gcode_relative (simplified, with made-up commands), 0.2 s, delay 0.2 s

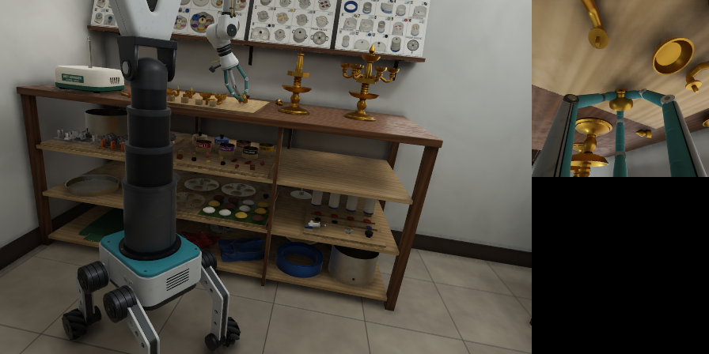R 196 -600 842, -17 -41 -89, 61 -76 23, 11, tips 0 -15 199, 15 9 198, -4 2 199. Base. Camera -877 544 1016, 58 -75 -33, -76 -64 10

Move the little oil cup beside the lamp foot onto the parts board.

G91 G1 X-0.2 Y-0.8 Z-3.0 A0.0 B0.0 C0.0 S0.0
